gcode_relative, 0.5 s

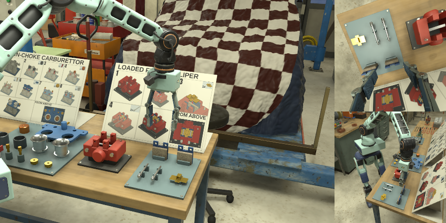R 618 -7 141, -1 -1 -100, -53 85 0, 73. Base. Camera -87 -872 627, 60 71 -37, 78 -63 4

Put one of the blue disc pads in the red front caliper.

G91 G1 X7.0 Y3.3 Z-26.8 A0.2 B0.0 C1.8 S73.5
